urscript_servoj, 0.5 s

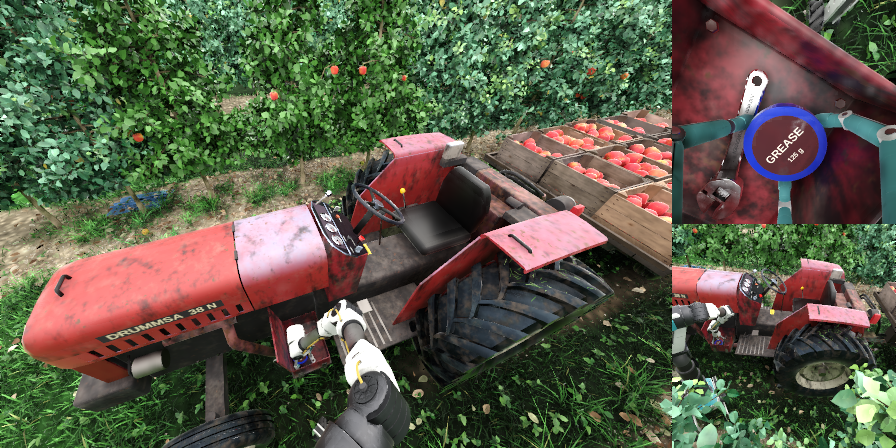R joints 47 37 -108 69 63 -38 -8, 467 -305 484, 1 2 -100, 52 85 2, 74, tips 0 -43 198, 39 22 199, -35 22 199. Torso joints 404. Base. Head -52 44. Camera 39 -74 1933, 44 -56 -70, -79 -62 0
servoj([0.8283, 0.6507, -1.8898, 1.2008, 1.0946, -0.6600, -0.1350])
rq_move(148)
set_thumb([0.000, -0.043, 0.198])
set_index([0.039, 0.022, 0.199])
set_middle([-0.035, 0.022, 0.199])
set_torso([0.404])
set_base([0.000, 0.000, 0.0000])
set_head([-0.9083, 0.7675])

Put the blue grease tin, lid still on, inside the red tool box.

servoj([0.8284, 0.6531, -1.8898, 1.2037, 1.0931, -0.6602, -0.1337])
rq_move(132)
set_thumb([0.000, -0.050, 0.199])
set_index([0.044, 0.026, 0.199])
set_middle([-0.043, 0.026, 0.199])
